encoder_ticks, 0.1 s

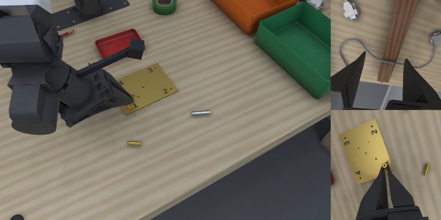R joints -28 25 104 61 64 69, 385 -347 35, 7 46 -89, 99 -16 -1, 7. L joints 1 29 73 83 91 3, 399 297 107, -6 2 -100, -3 100 2, 75. Camera 729 -460 515, -49 28 -83, 50 87 -1
1728,2334,3226,2746,2777,2834,7,2057,2374,2873,2987,3085,2079,75

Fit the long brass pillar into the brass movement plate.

1703,2370,3208,2770,2726,2792,0,2057,2374,2873,2987,3085,2079,75
